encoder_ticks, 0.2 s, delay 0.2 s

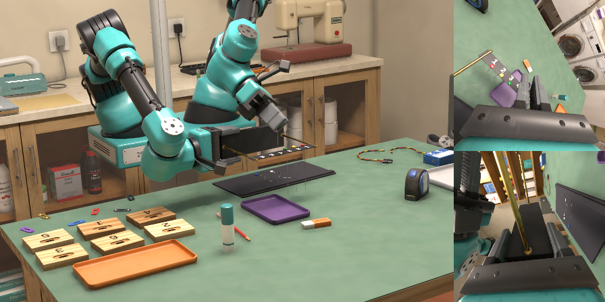R joints 9 59 68 66 88 143, 699 -140 931, -7 100 -1, 0 -1 -100, 60. L joints -27 62 58 102 -49 118, 815 -83 997, 78 24 -58, 55 -71 44, 8. Camera 2222 -937 1401, -86 44 -27, 47 88 -5
2149,2716,2819,2797,3048,3678,60,1738,2750,2713,3206,1496,3388,8

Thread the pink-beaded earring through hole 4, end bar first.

2150,2717,2818,2802,3052,3675,50,1755,2763,2705,3262,1529,3189,7
